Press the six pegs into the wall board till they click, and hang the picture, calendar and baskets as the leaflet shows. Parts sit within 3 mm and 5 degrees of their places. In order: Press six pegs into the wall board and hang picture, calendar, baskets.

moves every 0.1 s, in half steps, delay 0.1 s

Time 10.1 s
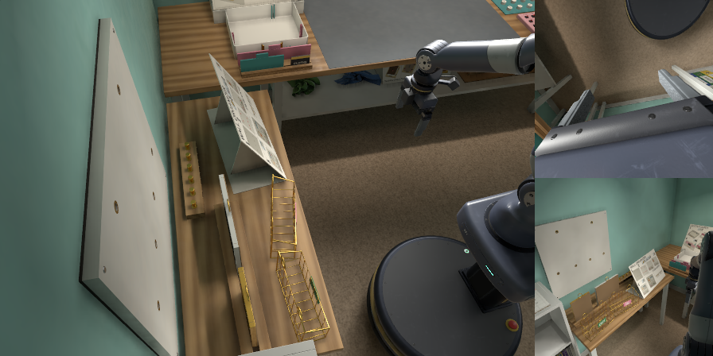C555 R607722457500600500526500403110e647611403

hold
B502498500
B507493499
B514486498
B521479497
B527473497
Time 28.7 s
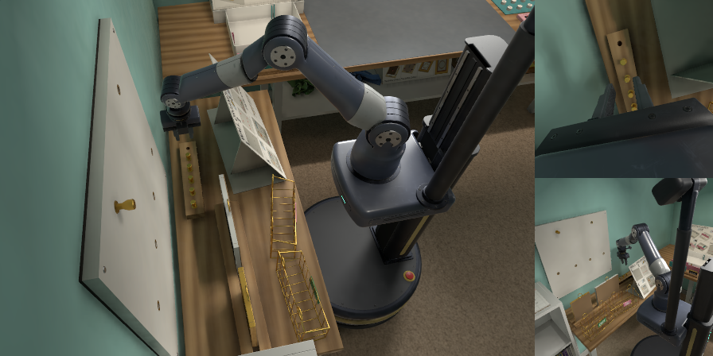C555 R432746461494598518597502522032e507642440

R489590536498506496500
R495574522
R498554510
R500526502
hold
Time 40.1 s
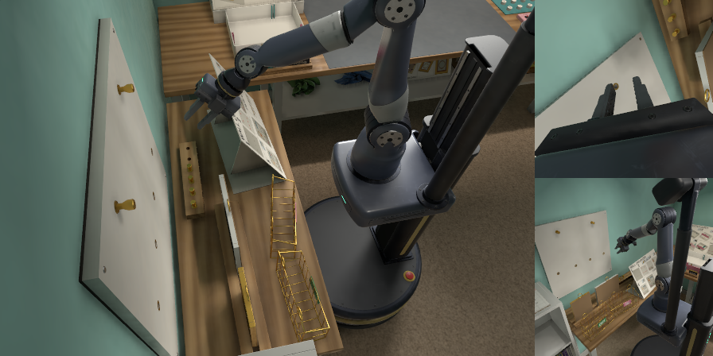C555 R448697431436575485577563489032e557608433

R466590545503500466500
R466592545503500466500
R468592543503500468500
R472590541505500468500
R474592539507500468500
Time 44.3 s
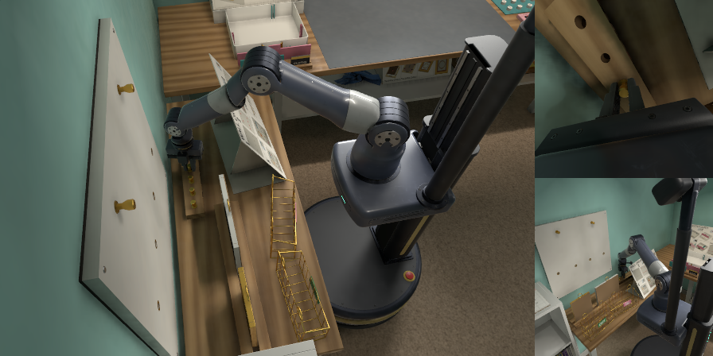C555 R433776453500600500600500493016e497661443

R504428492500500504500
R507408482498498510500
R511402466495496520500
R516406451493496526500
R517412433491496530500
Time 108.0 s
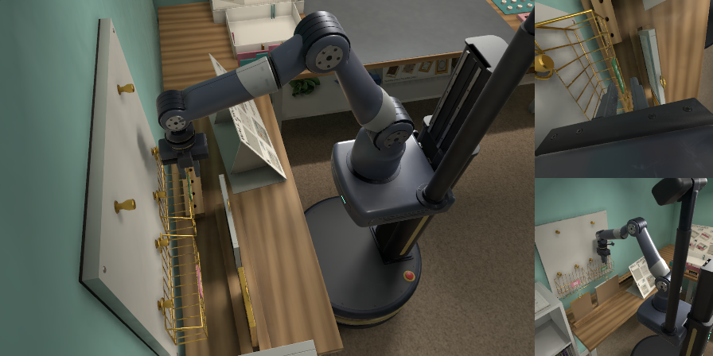C555 R453708400500600500598500519024e533619419

R591474520
R591476520
R589478520
R577482517
R563484515
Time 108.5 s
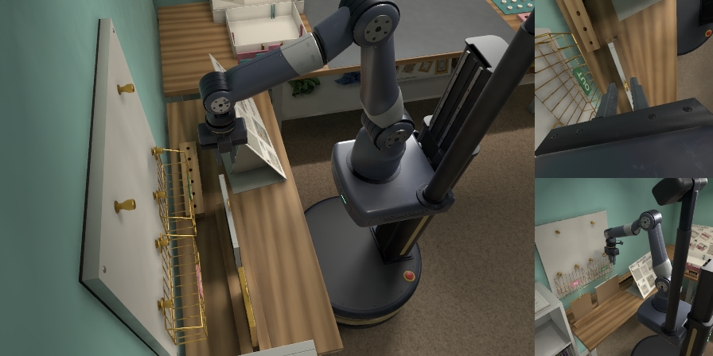C555 R477702405500600500598500519024e554609424

R536492507
hold
hold
hold
hold
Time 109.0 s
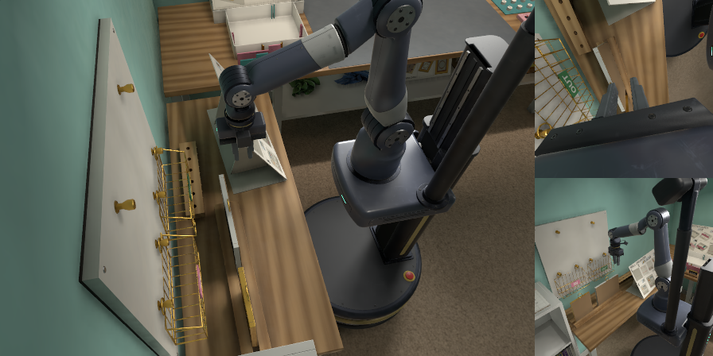C555 R483700406500600500598500519024e558607425

hold
R500498502
hold
R500500502
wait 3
R500494502
R500482502e500484500
R502466500e500466500
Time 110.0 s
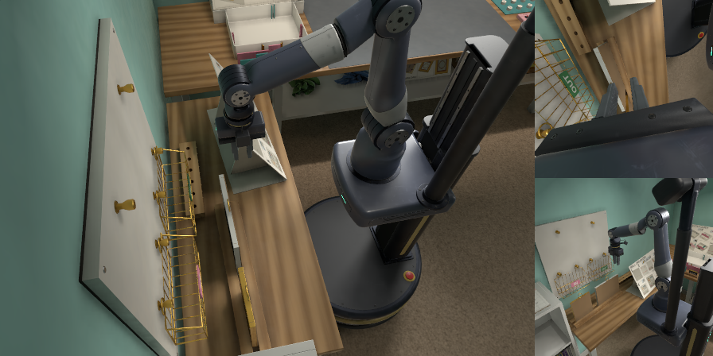C555 R483699406500600500598499519024e558606425

R502454500e500456500
R500446502e502456500
R500452502e502458500
R502458502e500458500
R502458500e500458500
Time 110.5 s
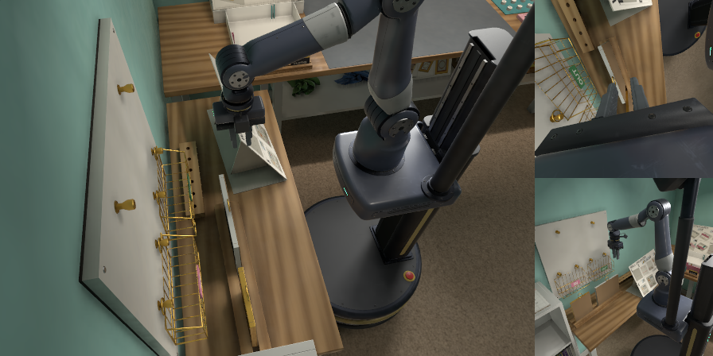C555 R483686406500600500598500519024e559594425

R500464500e498460500
R500478502e494468498
hold
hold
R502500500
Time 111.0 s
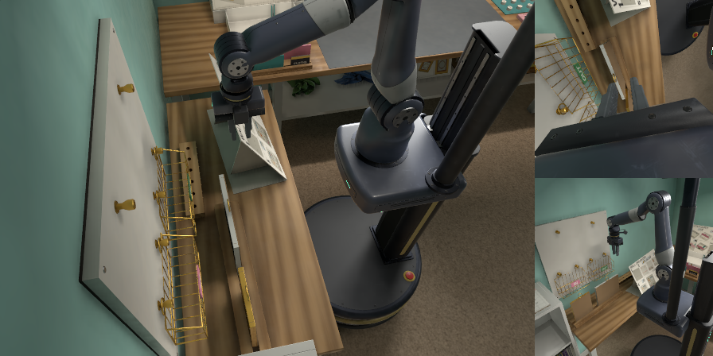C555 R483681406501600500598499519024e558588425

hold
hold
B504500500
B516499500
B532497500
B544496500
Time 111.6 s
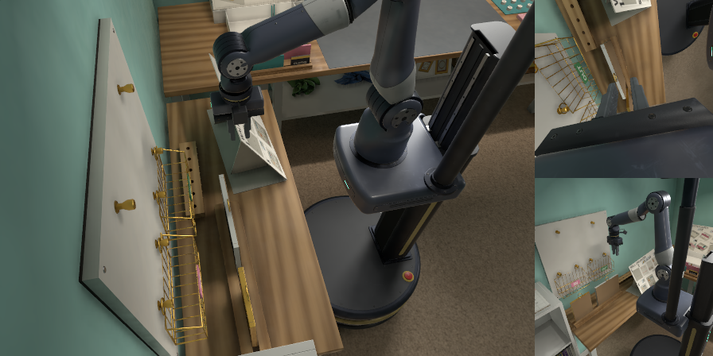C555 R479680405500600500598500519024e551588424

B549496500
B549496500
B541497500
B527498499
hold
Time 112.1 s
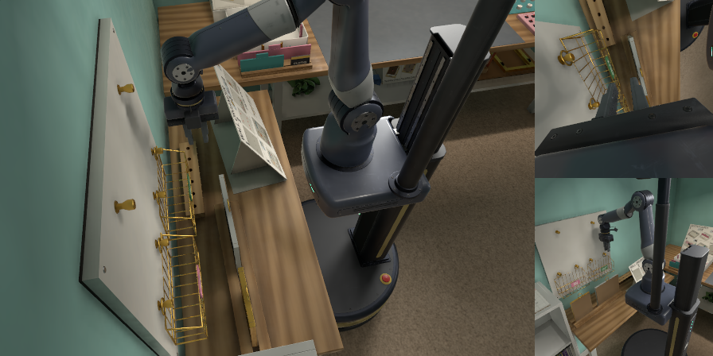C555 R454681403501600500598499519024e529588422

hold
hold
hold
hold
hold
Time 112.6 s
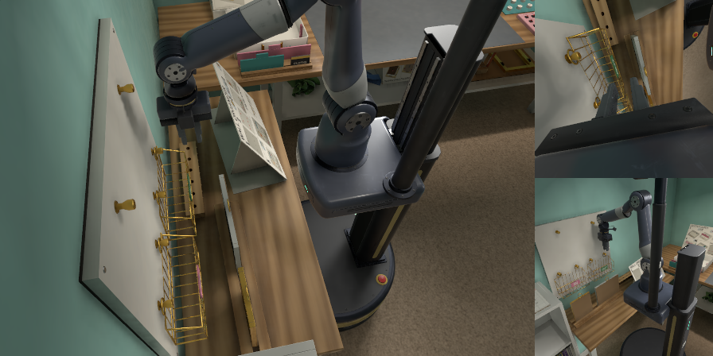C555 R453681403500600500598500519024e529588422

hold
E500503
E497519
E494543
E492559
E492554
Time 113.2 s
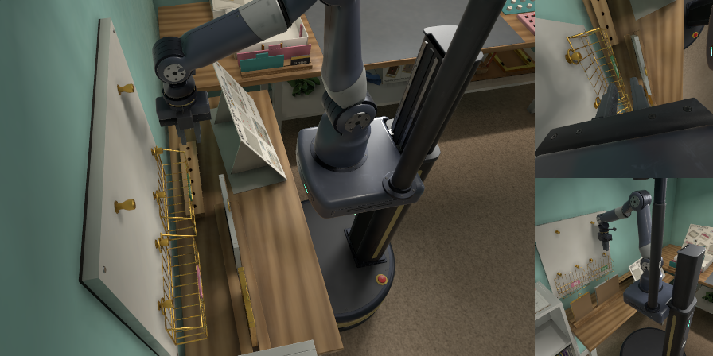C555 R453681403500600500598500519024e529588422

hold
hold
hold
hold
hold
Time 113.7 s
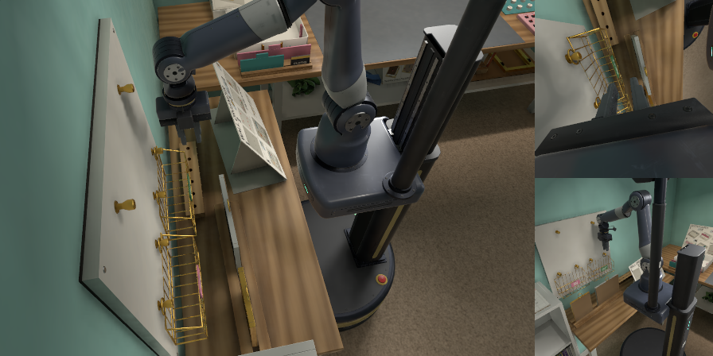C555 R453681403500600500598500519024e529588422

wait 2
R506504488500492498500
R510510474498484498504
R516514460498476496500
R520516452498470494505
R520520448498466494500
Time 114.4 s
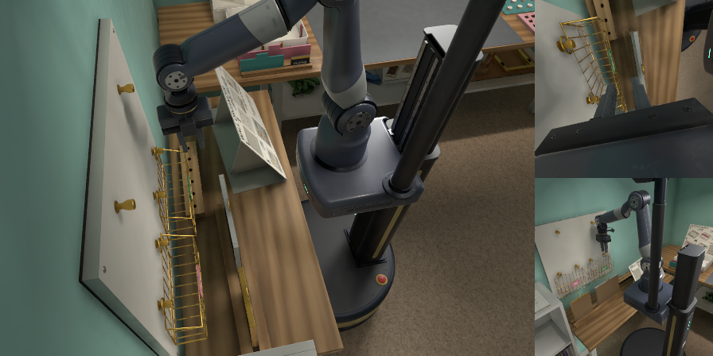C555 R456683396503600500594497533032e527589419

R522522446498466494505
R524522444498466494500
R524522444496464492504
R522524446496464492500
R522524446496466494505
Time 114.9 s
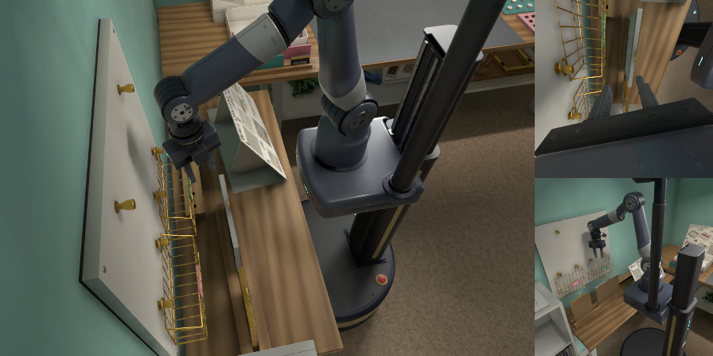C555 R462690381510600500578493562042e522591413

R524526444496466494500
R522528444496466494503
R522530444496466494500
R522530444496466492505
R522530444496466492500
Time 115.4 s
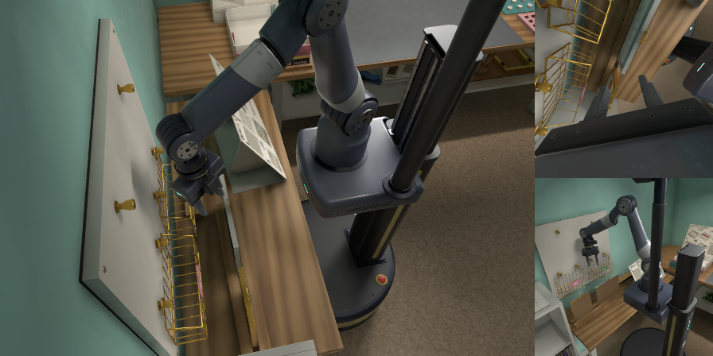C555 R467698365516599501553491584054e517595403

R522532442496466494500
R524534444494466494500
R524534444494466494500
R526536444494466494500
R526536444494466494500
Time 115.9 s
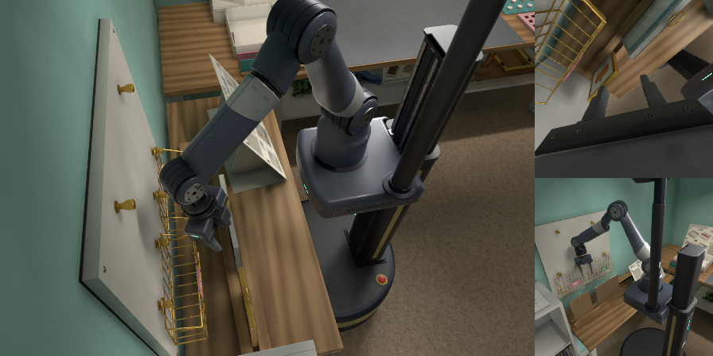C555 R473707348521598504522492597055e512602392

R526538444494466494500
R524538444492466494500
R524538446492468494500
R524536448492470494500
R518530458494476496500
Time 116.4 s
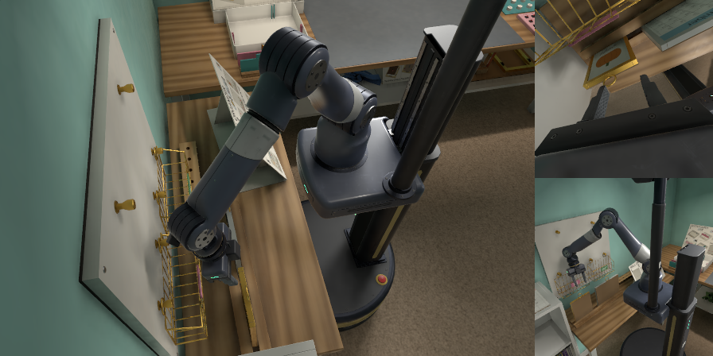C555 R480718333526596506491497599055e510611379

R512520474496482498500
R508508488
R504500498498498500500
R500498502
hold
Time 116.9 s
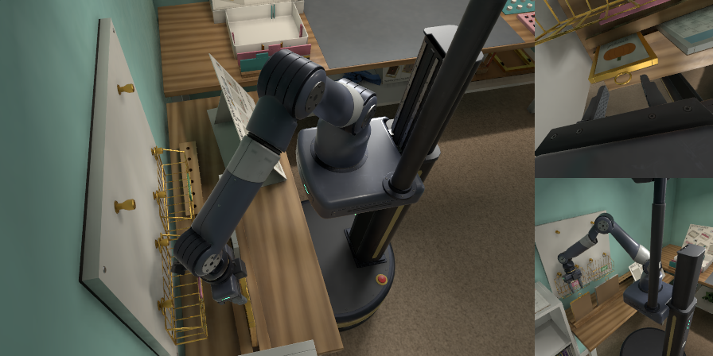C555 R482722327527596506479500598055e509613376

R502502502
R504516502
R508530502
R510538502500498500500
R510536502
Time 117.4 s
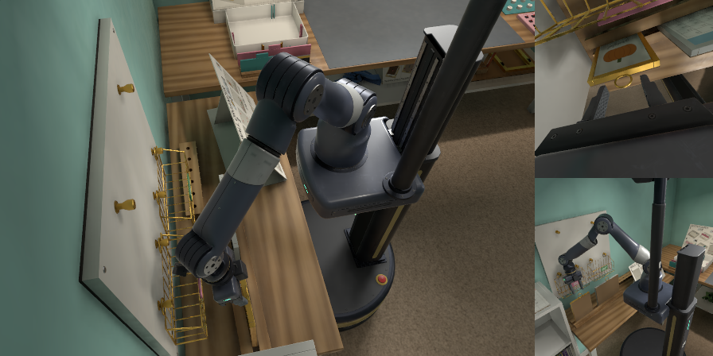C555 R483727327527596506479500598055e508616374

R508530502
R506522502
R504510502
hold
hold
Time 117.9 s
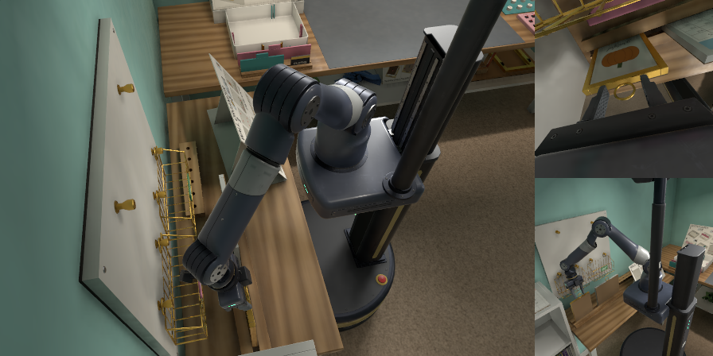C555 R485733327527596506479500598055e508618372

R500498502500498500460
R500498502500498500460
R502498502500500500460
R502498502498500500460
R500498502498500500465
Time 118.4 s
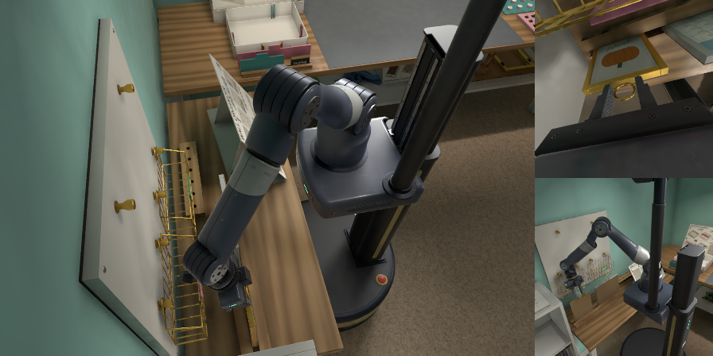C555 R485733327527596506478500598035e508618372

R500498502
R500496502
R502482502500500500500
R502462502
R502438500500502500500
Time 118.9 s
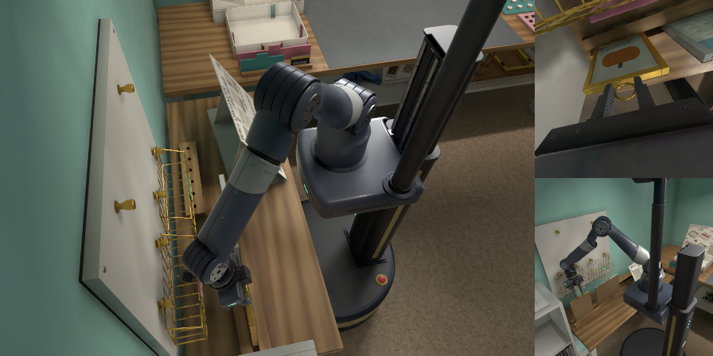C555 R485729327527596506478500598035e509616373

R502422502500506500500
R502410502500518500500
R502404500500530500500
R502406500500534500500
R502414500500536500500
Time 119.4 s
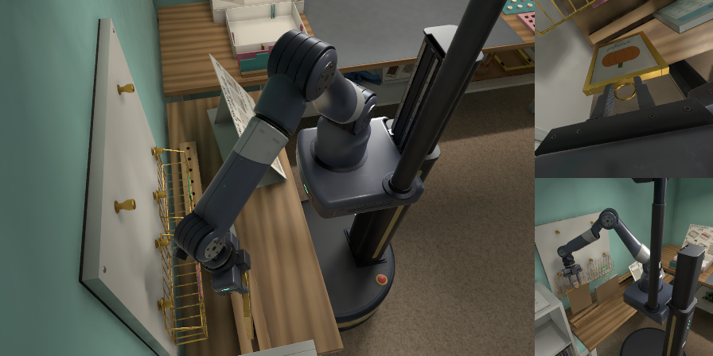C555 R485706327527596501497500600035e515605383

R502416498498538500500
R500418500498538500500
R500420500500536500500
R500420500500536500500
R500424500500536500500
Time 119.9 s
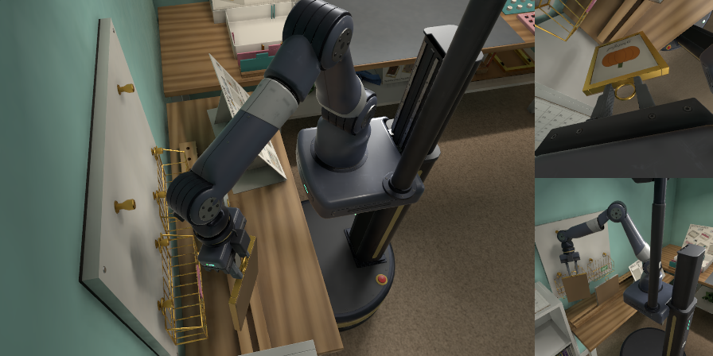C555 R485684326526596491533500594035e521598392

R498426500500536498500
R496428500498536500500
R496428500498538500500
R496430502500538500500
R496434502500536500500
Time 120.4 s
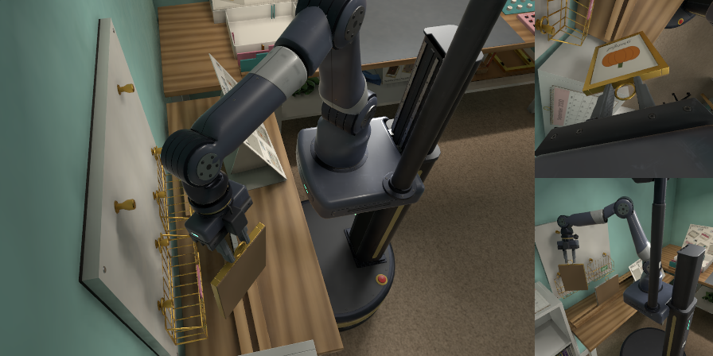C555 R484665325521596483564500577035e526593399

R494436500500536500500
R494440502498538500500
R492444502498536500500
R492442502500536500500
R490446502500536500500
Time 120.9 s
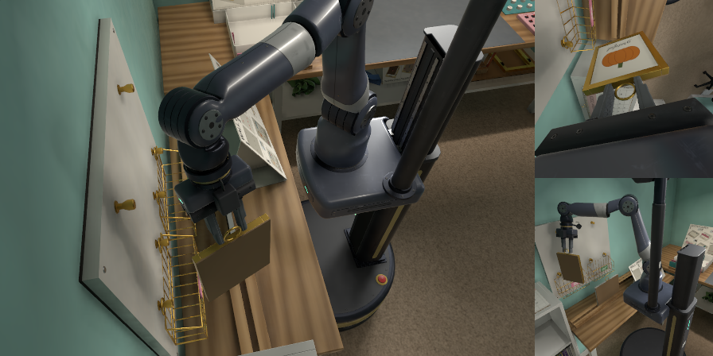C555 R482649325514596477586500550035e529591403

R490448502498538500500
R490452504498538500500
R490456504500536500500
R488460504500536500500
R486462504500536500500
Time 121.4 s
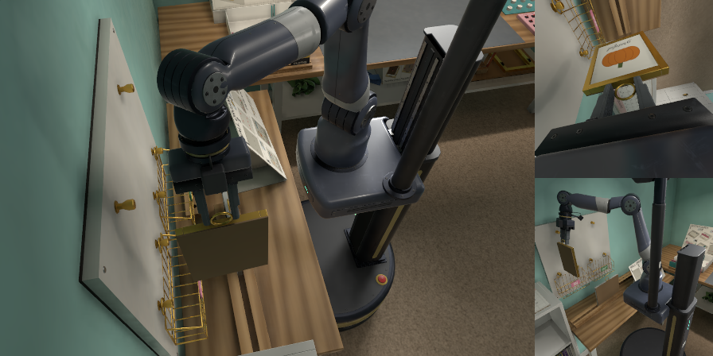C555 R478637325505596473599500517035e531590405

R486464504498536500500
R486468504498536500500
R484472504500538500500
R482476504500538500500
R482480504500538500500
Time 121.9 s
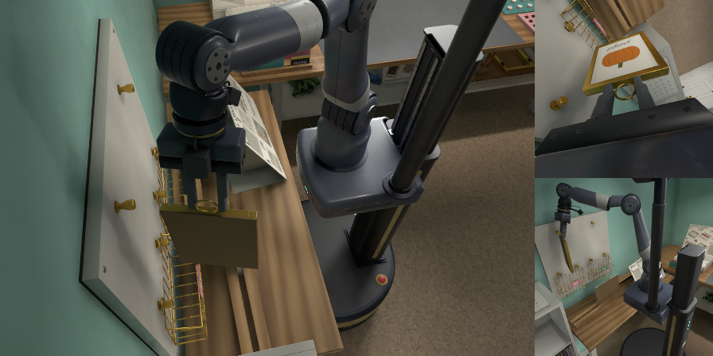C555 R474629325495596473598500481035e531590404

R480484506500536500500
R480490506498536500500
R478494508498536500500
R478496508500538500500
R478500508500538500500
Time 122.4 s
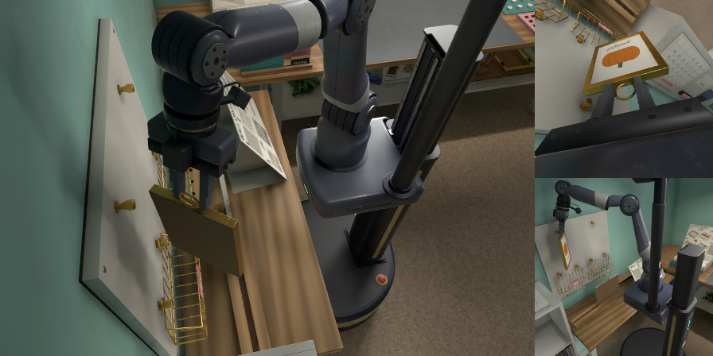C555 R468627326486596477586500448035e530591403

R478500506500536500500
R478498508500536500500
R476500508500536502500
R478500508498538502500
R478498506498538500500
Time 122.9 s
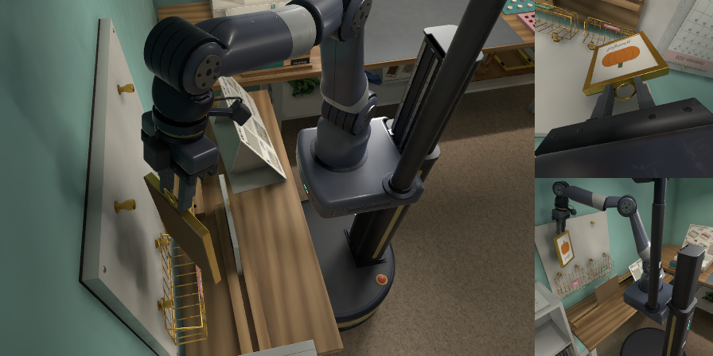C555 R461627327478596483563500422035e528592400

R478498508500538500500
R478502508500536500500
R480500508500536500500
R480500508500534500500
R482500508498530500500
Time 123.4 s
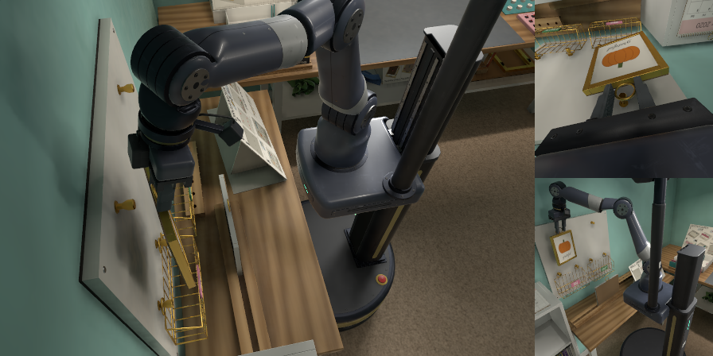C555 R455628329474596492532500405035e524595396

R486500508498522500500
R492500506500516500500
R496498504
R500498502500502500500
hold
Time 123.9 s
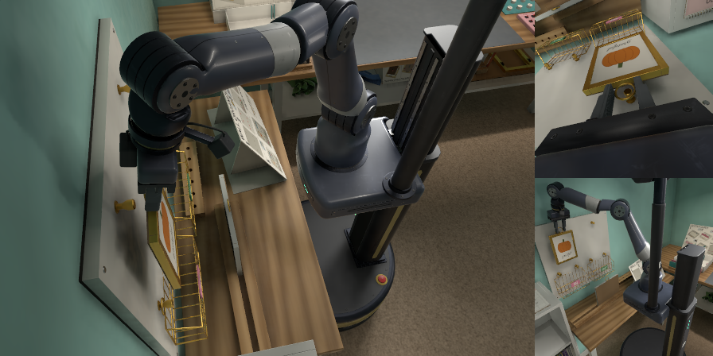C555 R453629329473596495520500402035e522596394

hold
hold
R502498504
hold
R502496506
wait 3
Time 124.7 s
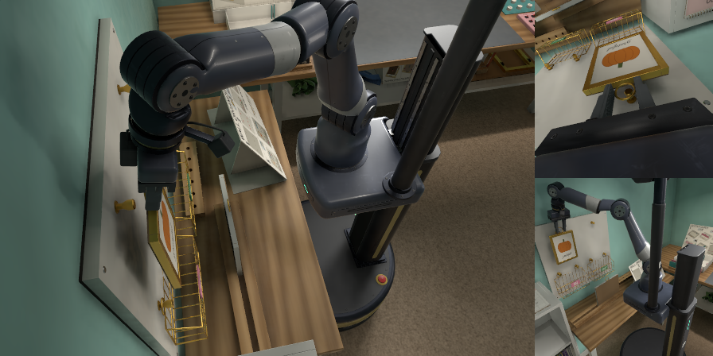C555 R453629330473596495520500402035e522596394

R494510500
R486524498
R480522498
R478512498
R478502498
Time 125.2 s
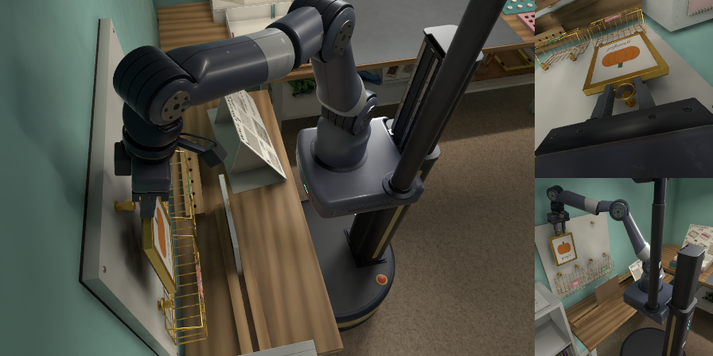C555 R449633328473596495520500402035e520598393

R480498498
R478496500
R480498500
R484506500
R490512500
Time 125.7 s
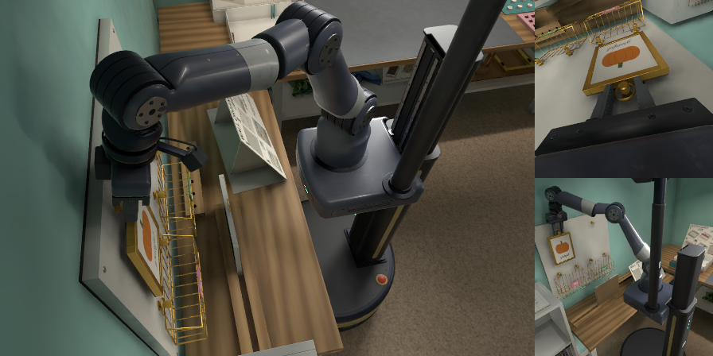C555 R443634327473596495520500402035e515601390

R492510500
R494504500
hold
hold
R498498502500500502521
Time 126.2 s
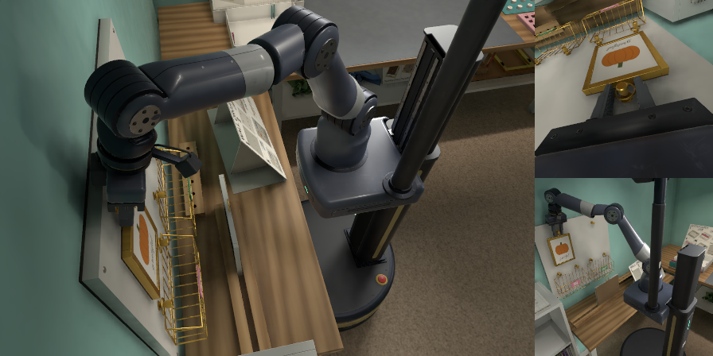C555 R442636327473596495519500402035e514602389

hold
hold
R500500506
R502500506
R518500508
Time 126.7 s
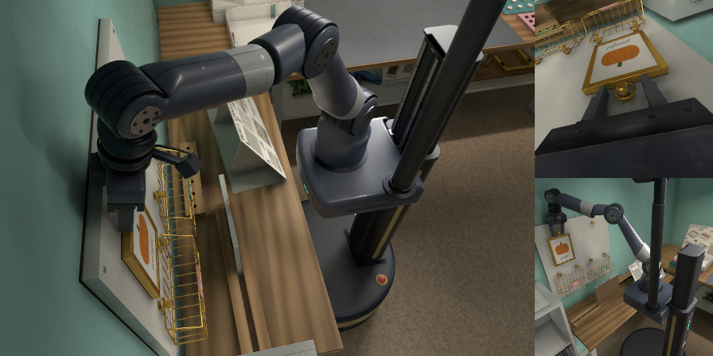C555 R441636327473596495519500402056e514602389

R540498510
R562488514
R572478518
R554462514
R528450510
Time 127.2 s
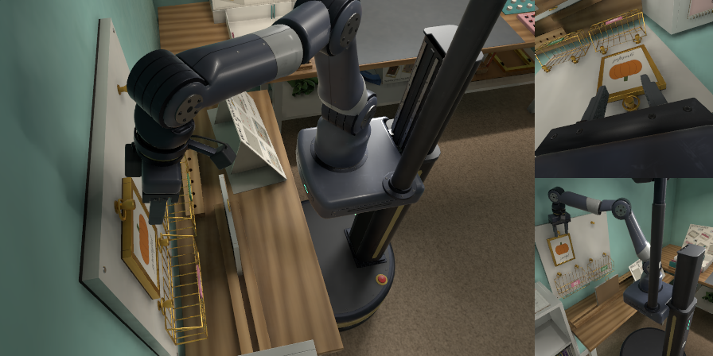C555 R456631330472596495519500402056e525595396

R510466504
hold
R500498502
R500498504
hold
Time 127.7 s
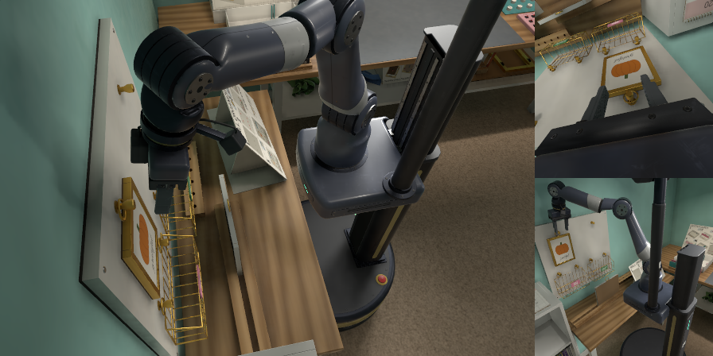C555 R457627330473596495519500402056e525595396

hold
B500496500
B500486500
B500472500
B500458500
B500449500
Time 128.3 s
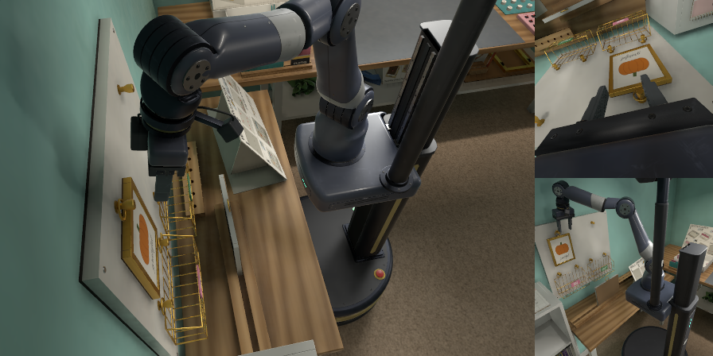C555 R454627341472596495519501402056e523595407

B500443500
B501443500
B501446500
B500454500
B500465500
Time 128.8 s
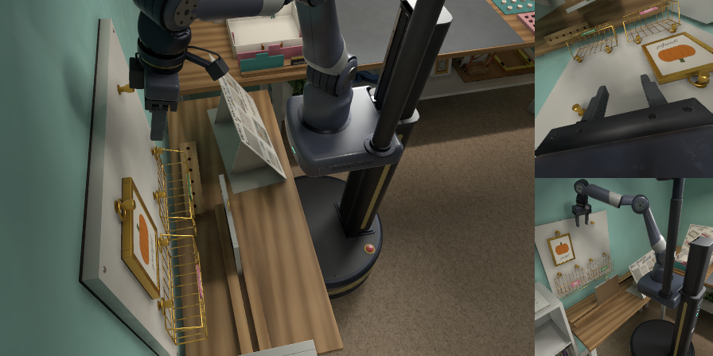C555 R448627370473596495519500402056e517595435

B500479499
hold
hold
hold
hold
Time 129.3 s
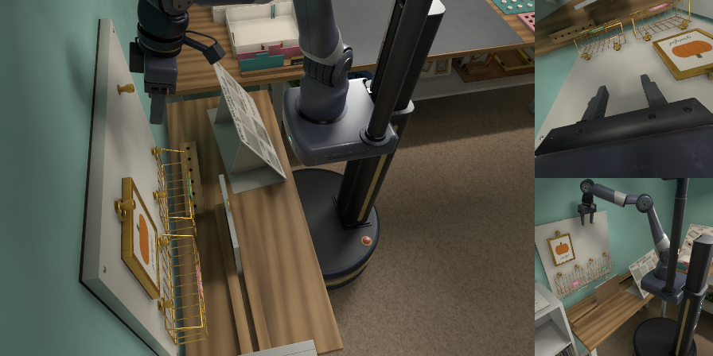C555 R447627375473596495519500402056e516595440

hold
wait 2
E506500
E527498
E556496
E580494
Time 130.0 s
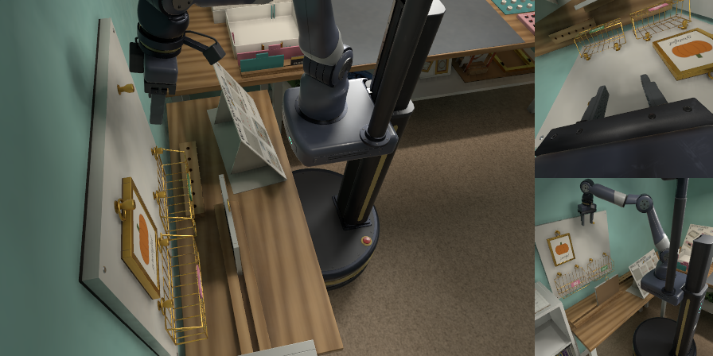C555 R447627375472596495519500402056e516595440

E586493
E570494
hold
hold
hold
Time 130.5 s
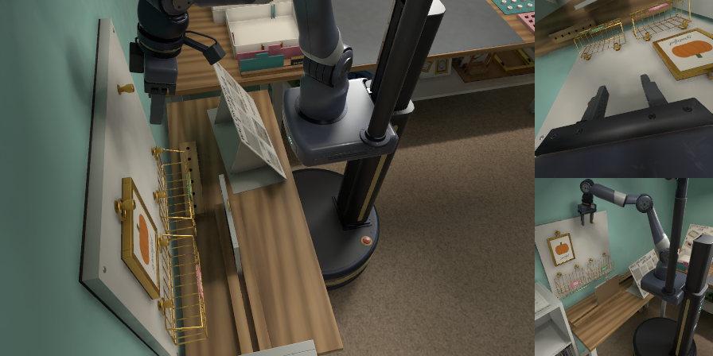C555 R447627375472596495519500402056e516595440

hold
hold
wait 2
R501502503502492501500
R504506502504484500500
R506512501504476500500
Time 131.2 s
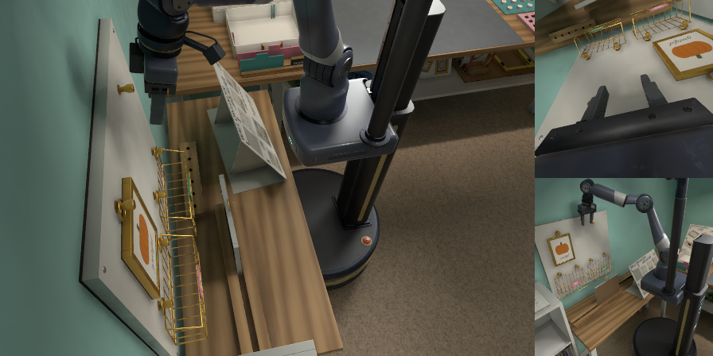C555 R447628375473596495523502403056e516595441

R507516499507470499500
R504516500507466499500
R505518498507464499500
R506520501507464499500
R507520499506464501500
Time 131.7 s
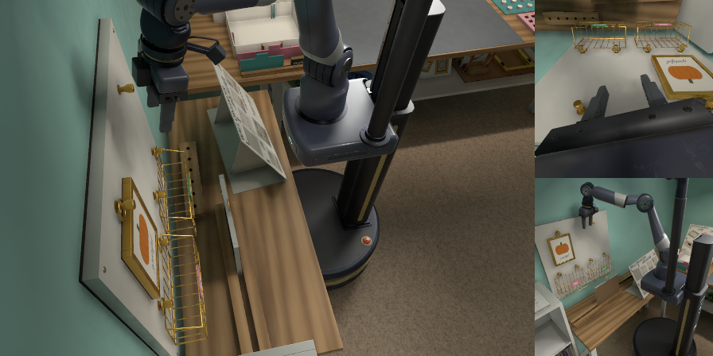C555 R449633374475597494551507414056e516594441

R506520501506464501500
R508520502507464499500
R508522502507464499500
R508524502507464499500
R506524501507464499500
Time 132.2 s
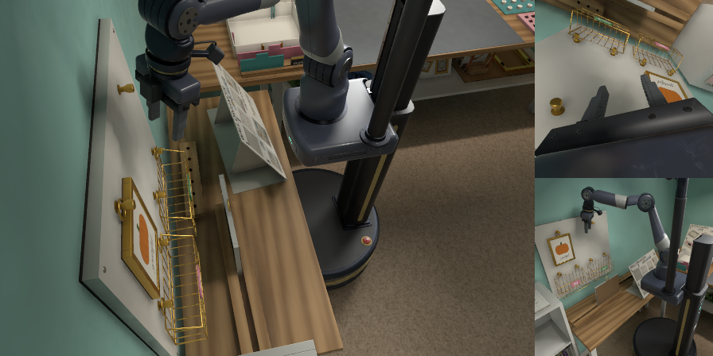C555 R451639373478597492577512438056e517594443

R506524501507464499500
R508524502506464501500
R510526502506464501500
R509526504507464499500
R507526503505464498500
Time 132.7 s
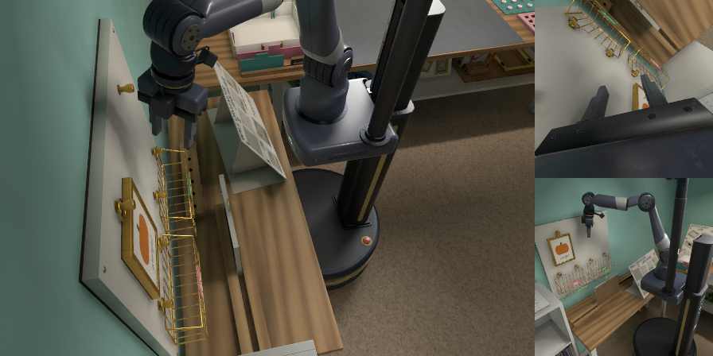C555 R453646373482598492594515469056e517593443

R507530503505464498500
R509530504505464498500
R508530506505464498500
R508530506505464498500
R508532506505464498500
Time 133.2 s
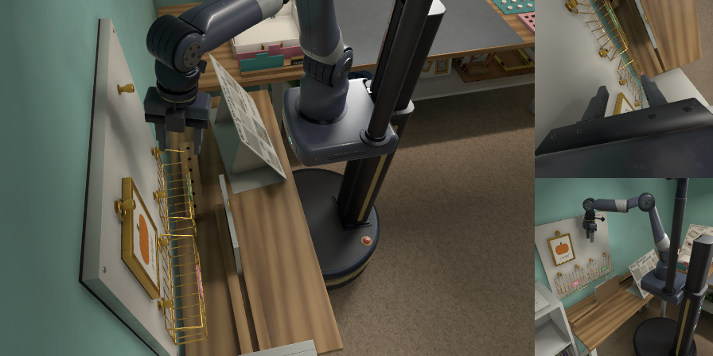C555 R455655373487599492599513503056e517594443

R508534506505464498500
R508534506503466497500
R510536507503464497500
R509538509505464498500
R509538509505464498500
